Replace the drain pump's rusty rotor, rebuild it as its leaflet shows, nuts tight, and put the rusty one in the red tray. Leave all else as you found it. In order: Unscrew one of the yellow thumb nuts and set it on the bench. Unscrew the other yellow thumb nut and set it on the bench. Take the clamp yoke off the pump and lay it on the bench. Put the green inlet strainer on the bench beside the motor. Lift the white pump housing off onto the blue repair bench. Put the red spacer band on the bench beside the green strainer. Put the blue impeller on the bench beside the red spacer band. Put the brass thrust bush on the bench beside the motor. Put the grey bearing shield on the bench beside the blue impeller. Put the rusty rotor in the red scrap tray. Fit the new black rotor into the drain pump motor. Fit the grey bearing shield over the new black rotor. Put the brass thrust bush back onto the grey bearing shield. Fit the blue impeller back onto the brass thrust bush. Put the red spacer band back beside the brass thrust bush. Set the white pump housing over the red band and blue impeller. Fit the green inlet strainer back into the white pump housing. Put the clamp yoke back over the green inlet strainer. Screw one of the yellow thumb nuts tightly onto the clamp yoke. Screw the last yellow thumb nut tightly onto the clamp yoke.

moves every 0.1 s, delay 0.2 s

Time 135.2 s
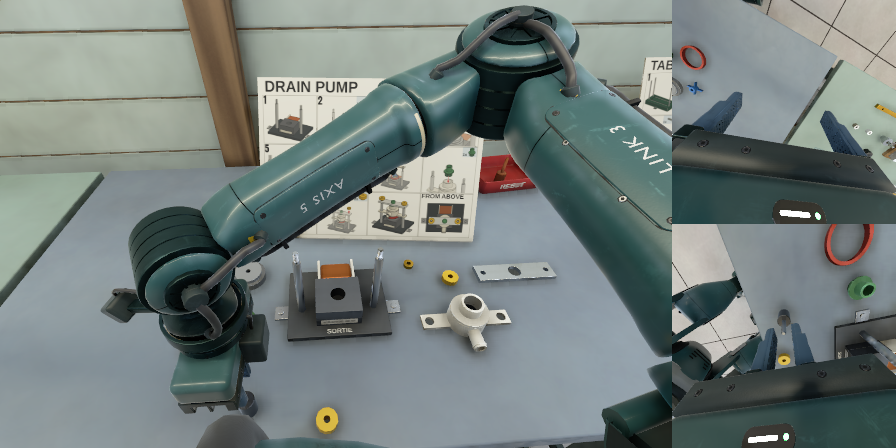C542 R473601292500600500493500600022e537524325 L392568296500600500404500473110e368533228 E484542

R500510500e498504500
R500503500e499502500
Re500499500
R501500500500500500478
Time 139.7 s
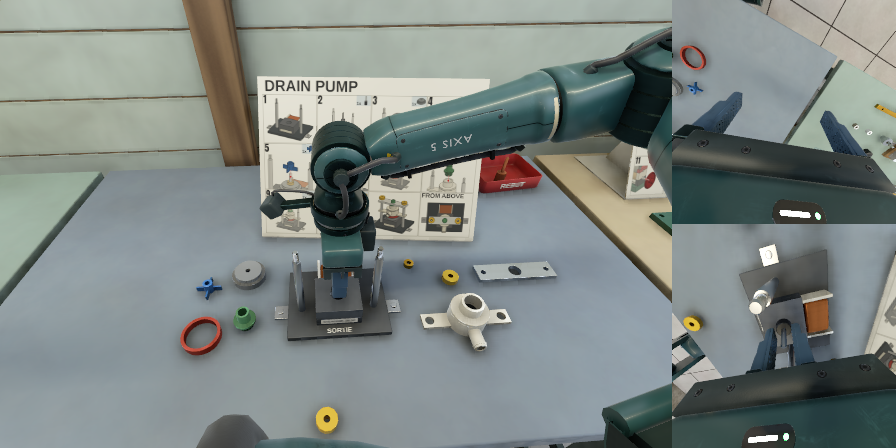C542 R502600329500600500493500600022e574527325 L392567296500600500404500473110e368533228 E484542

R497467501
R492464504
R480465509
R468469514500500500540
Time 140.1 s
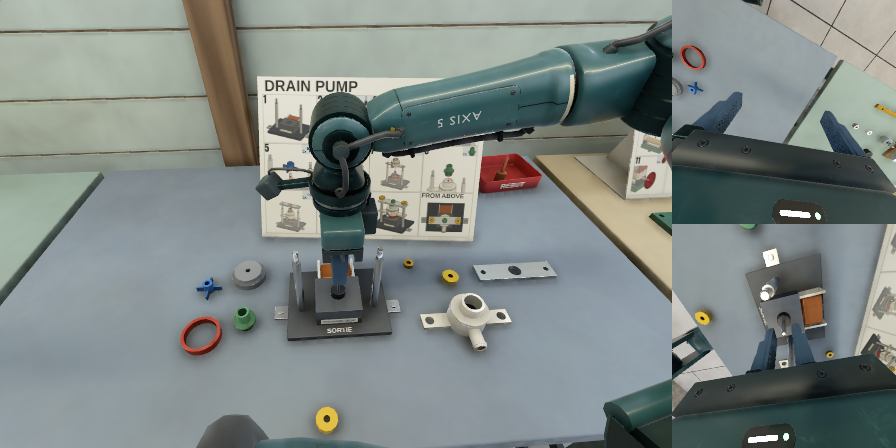C542 R502591329500600500493500600022e575523324 L392567296500600500404500473110e368533229 E484542

R459482518500500500540
R454494520500500500540e452497504
R454508520500500500533
R456518519
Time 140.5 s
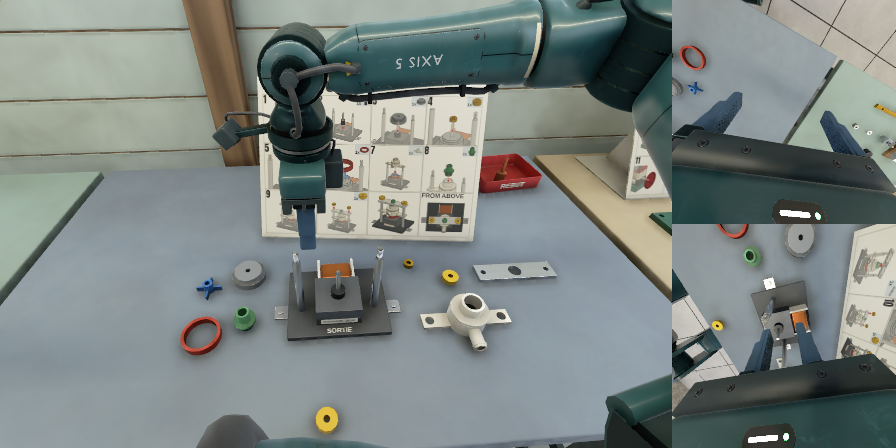C542 R489578334500600500493500600037e563518325 L392567296500600500404500473110e368533229 E484542

R462530517
R468539515
R476546511
R484548507
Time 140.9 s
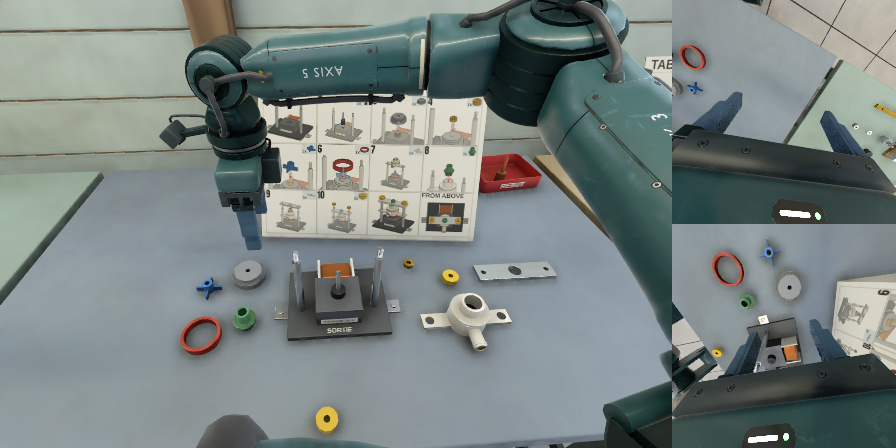C542 R470585342500600499493501600070e543523326 L392567296500600500404500473110e368533229 E484542

R493542504
R498532501
R499518500
R500506500
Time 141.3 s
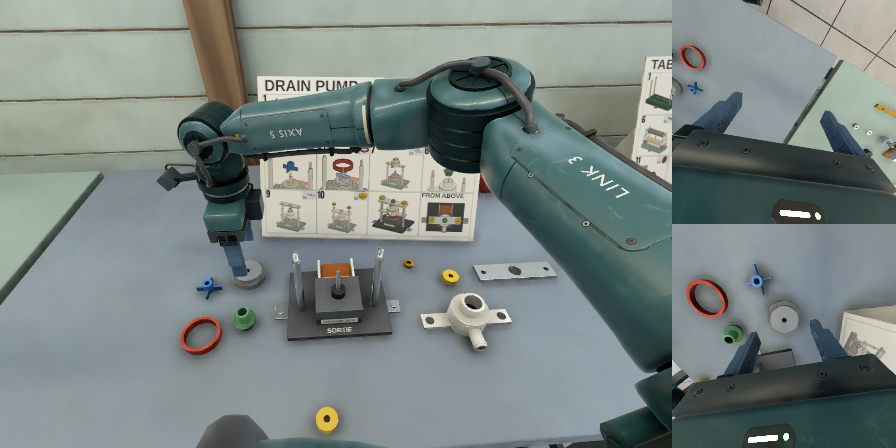C542 R463603346500600499493501600070e533534326 L392567296500600500404500473110e368533228 E484542

hold
hold
R500507500
R500514500
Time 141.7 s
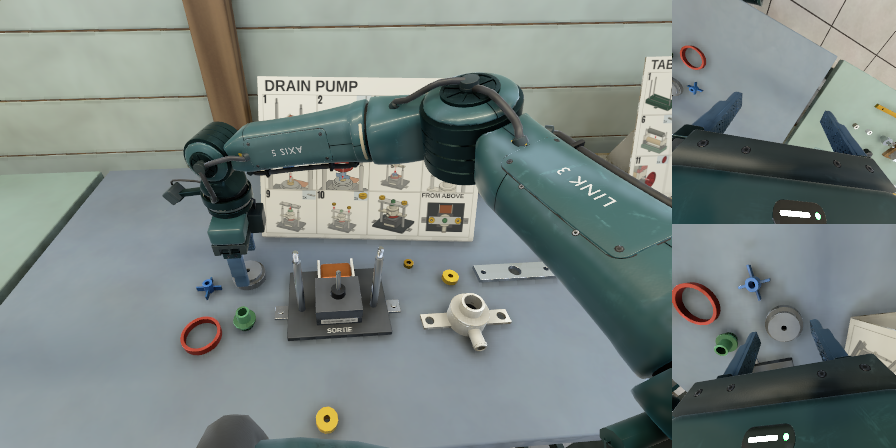C542 R462608346500600500493500600070e533537326 L392567296500600500404500473110e368533229 E484542

R500517500
R500515500
R500509500
hold
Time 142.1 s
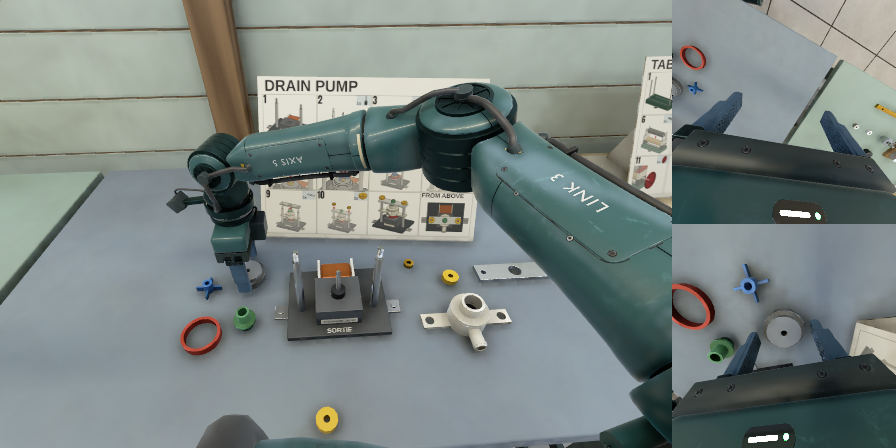C542 R462613346500600499493501600070e532539326 L392567296500600500404500473110e368533228 E484542

hold
R500500500501500500460
R500500500501500500460
R500500500500500500460
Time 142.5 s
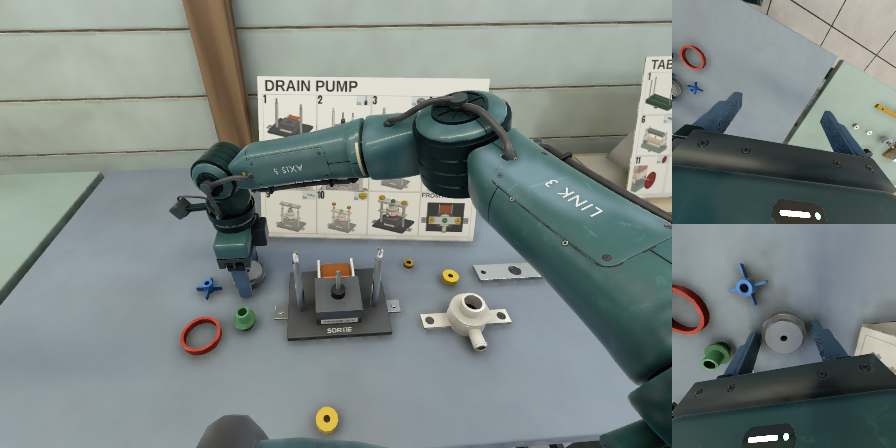C542 R462615346500600500493500600070e532541326 L392567296500600500404500473110e368533229 E484542

R500499500500500500460
R500499500500500500490
R500500500500500500490
R500500500500500500490
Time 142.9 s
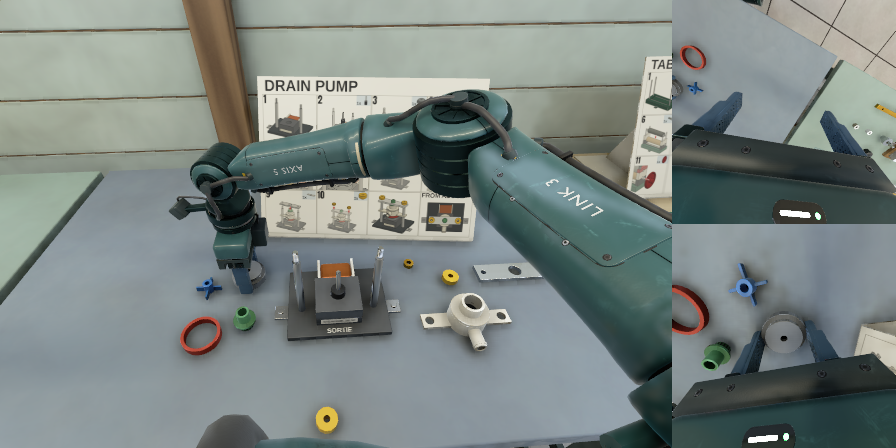C542 R462615346500600500493500600057e532541326 L392567296500600500404500473110e368533228 E484542

R500500500
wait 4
R501485500
R502468499
R506457498
R511454496
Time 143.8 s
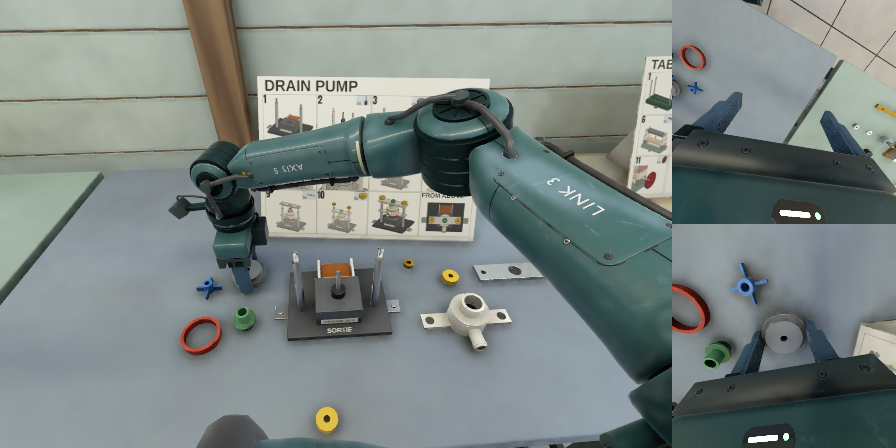C542 R463613346500600500493500600057e532539326 L392567296500600500404500473110e368533228 E484542

R516454493499500500500e520471501
R521456490e525472500
R528460488e531474499
R533464486
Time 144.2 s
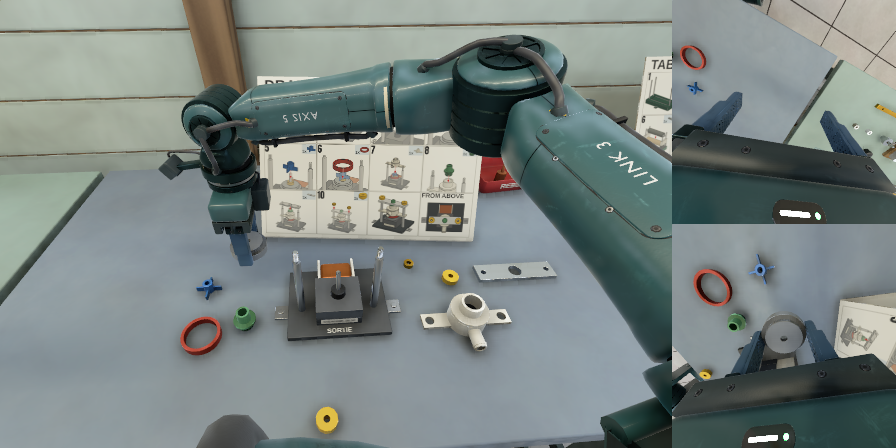C542 R467593344500600500493500600057e539528326 L392568296500600500404500473110e368533228 E484542

R537472484
R542479482
R544492481
R543506481
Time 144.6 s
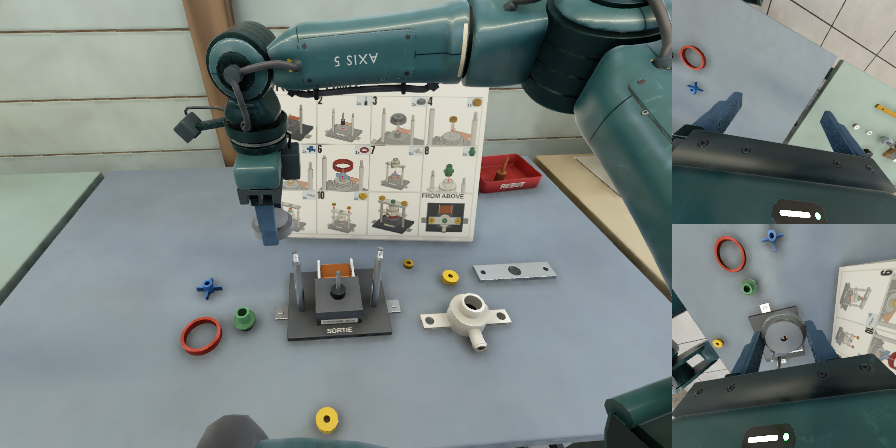C542 R481578338499600501493499600057e555518325 L392568296500600500404500473110e368533228 E484542

R536524484
R525536489
R513537494
R504529498e502509502
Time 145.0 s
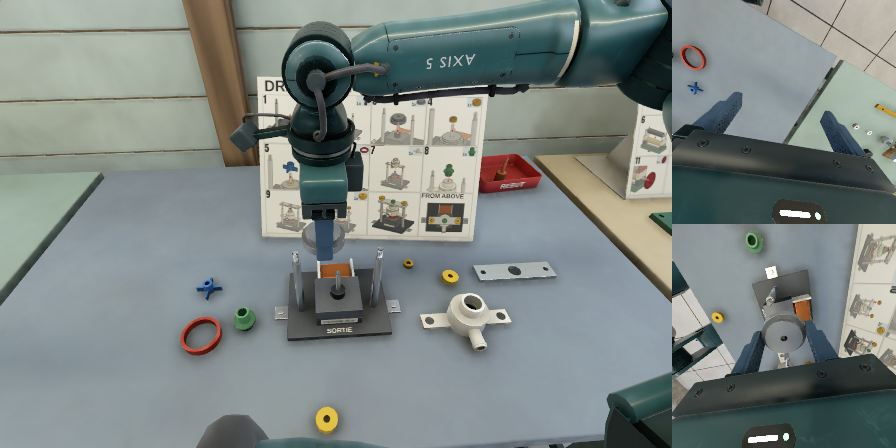C542 R498580330499600501493499600057e573518323 L392568296500600500404500473110e368533229 E484542

R501517499
hold
hold
hold
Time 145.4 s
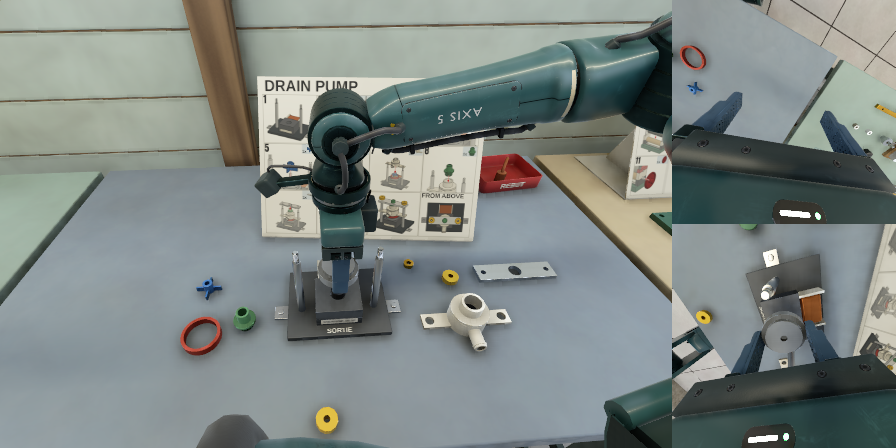C542 R502592329500600500493500600057e575523324 L392568296500600500404500473110e368533228 E484542

R500504500
R500510500
R500516500
R499520500
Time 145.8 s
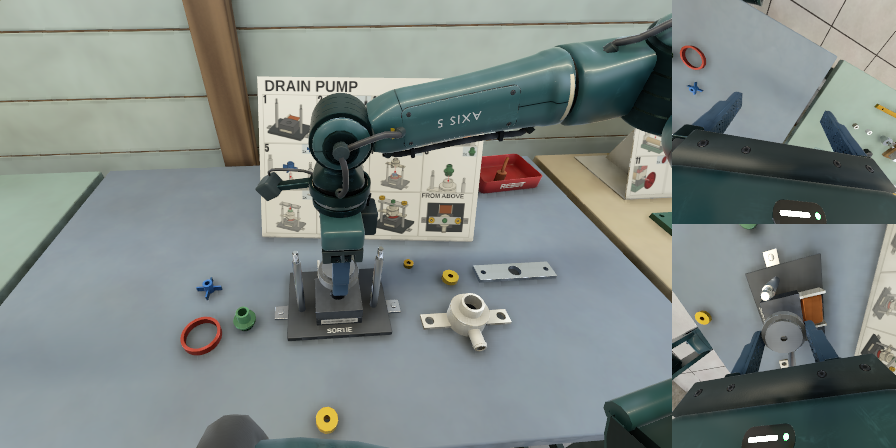C542 R502594329500600500493500600057e575523324 L392567296500600500404500473110e368533229 E484542

R499522500
R500520500
R500512500
hold
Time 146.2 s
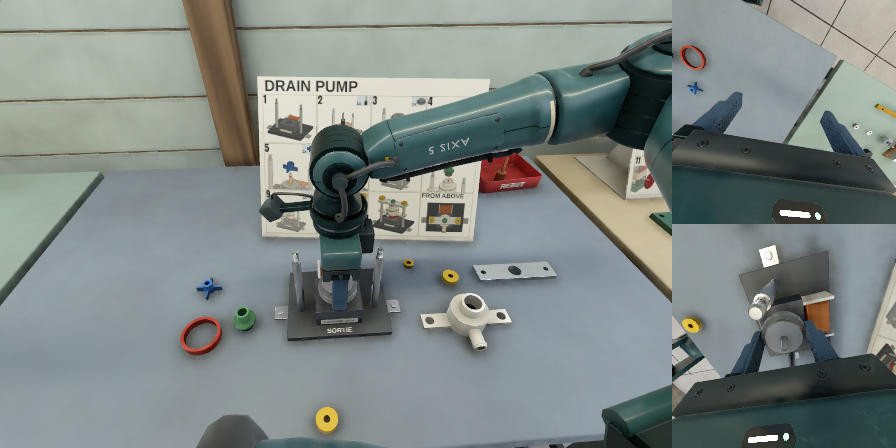C542 R502602329500600500493500600057e574527325 L392567296500600500404500473110e368533228 E484542

hold
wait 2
R500500500500500500513
hold
hold
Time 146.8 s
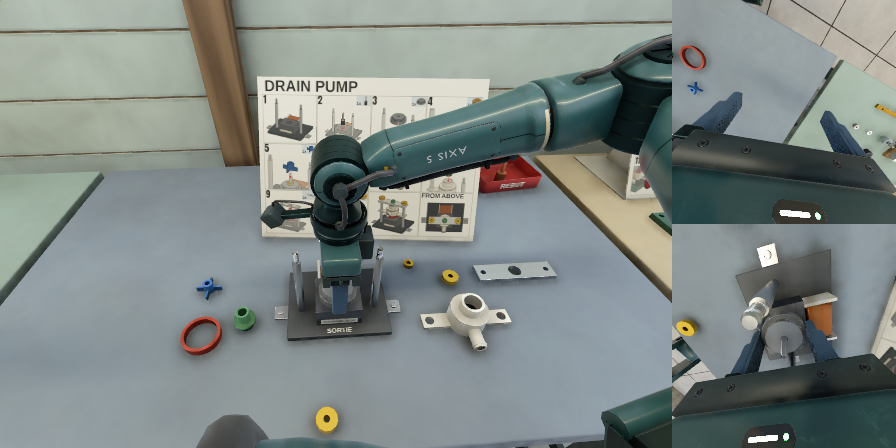C542 R502604329500600500493500600057e574529326 L392567296500600500404500473110e368533229 E484542

hold
R500497500
R500487500
R500476500
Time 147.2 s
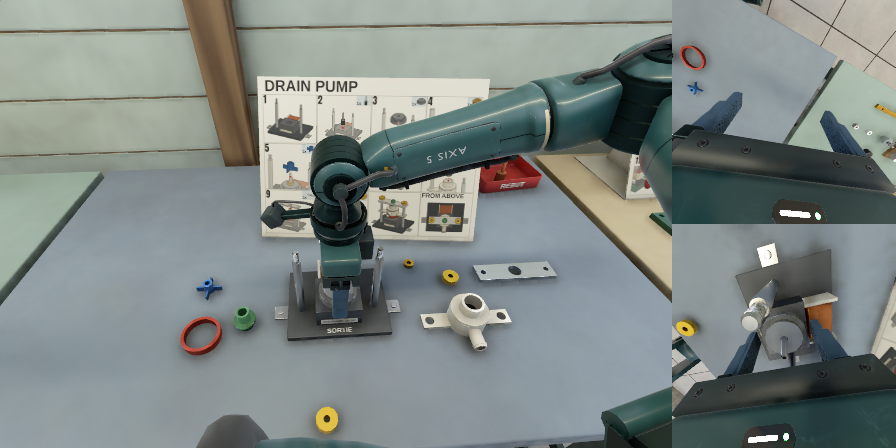C542 R502604329500600500493500600070e574529326 L392567296500600500404500473110e368533229 E484542

R500472500
R501469502
R507466506
R515464512499500500460e516484491
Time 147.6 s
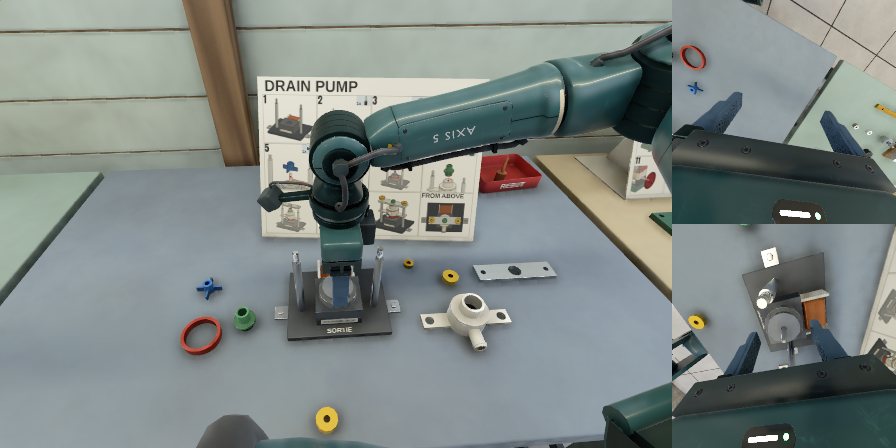C542 R502596329500600501493499600070e575525325 L392567296500600500404500473110e368533229 E484542

R525470519
R533476525
R538487527
R539497529
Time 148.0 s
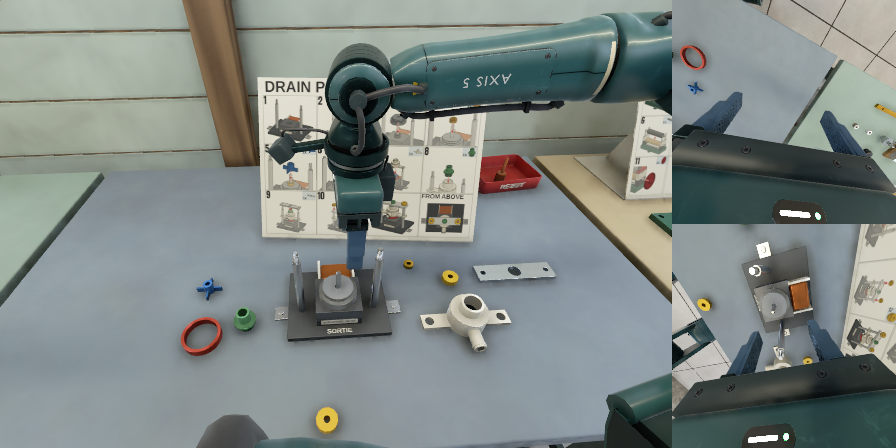C542 R508581334500600500493500600060e582520321 L392568296500600500404500473110e368533229 E484542

R537512527
R534525525501500499500
R527535520e513514495
R519542513e508515498
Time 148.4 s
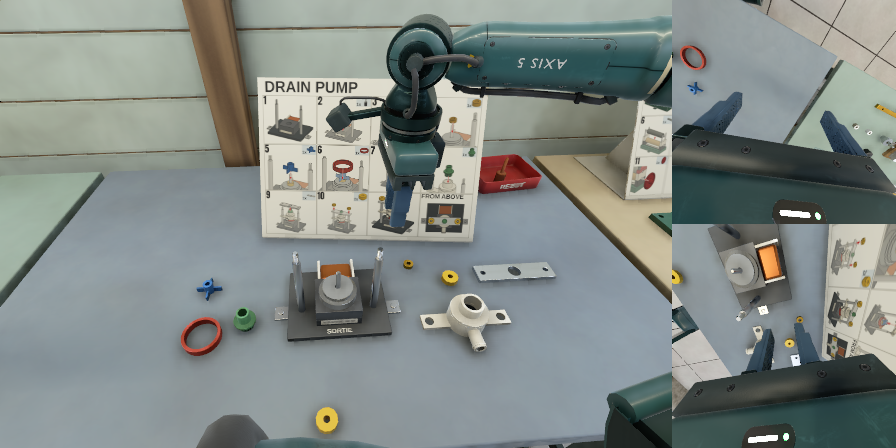C542 R524580345499600499493501600030e593523316 L392568296500600500404500473110e368533228 E484542

R512546509e502517502
R508547505
R504539502
R501528501
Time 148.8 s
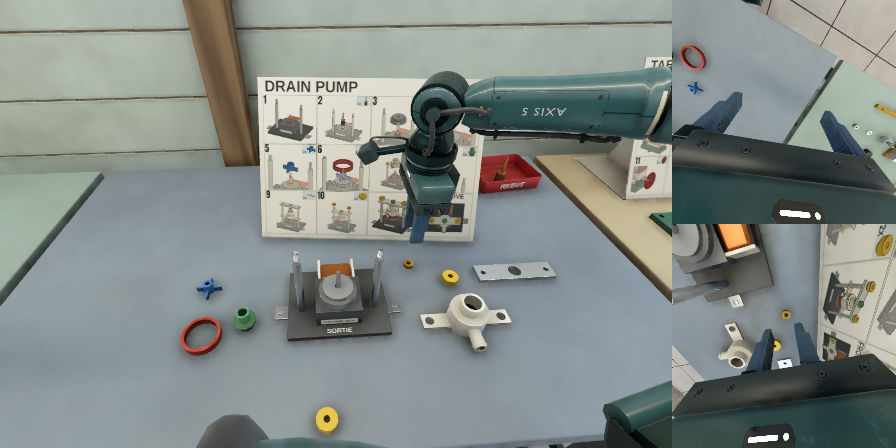C542 R534597352500600500493500600030e597530315 L392568296500600500404500473110e368533228 E484542

R500515500
hold
R500500500
hold
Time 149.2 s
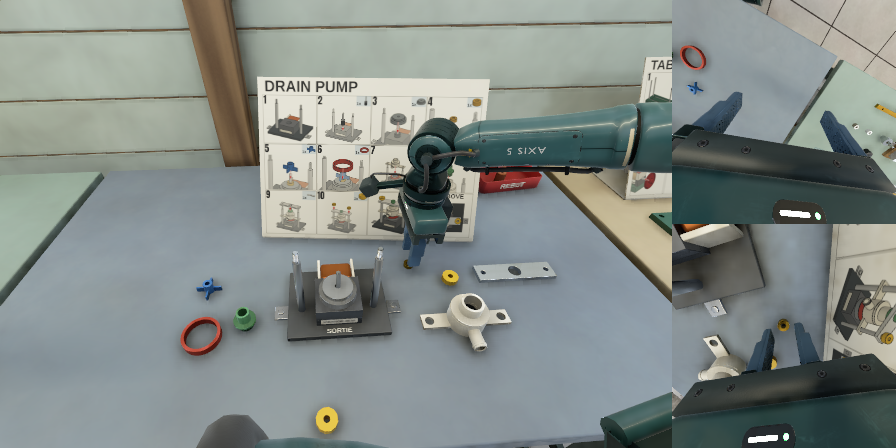C542 R535610353500600500493500600030e596535316 L392568296500600500404500473110e368533228 E484542

R499501500
R499506499
R500511499
R500512500
R500511500
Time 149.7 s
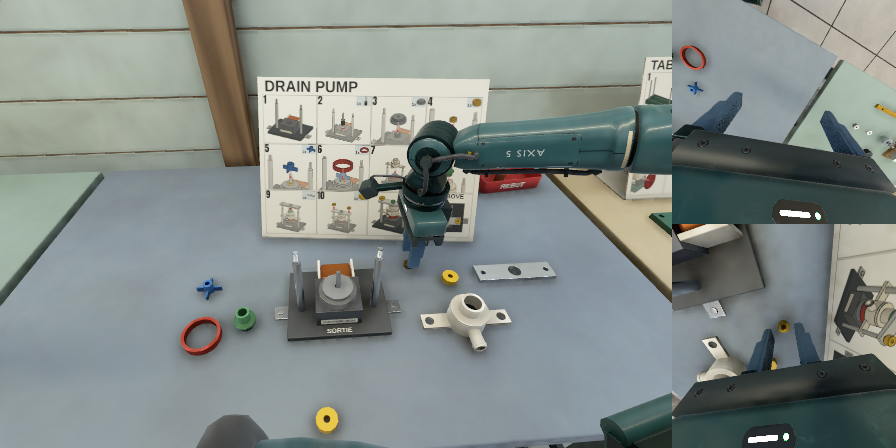C542 R534611353500600500493500600030e596535317 L392568296500600500404500473110e368533228 E484542

R500507500
hold
hold
R500500500500500500470
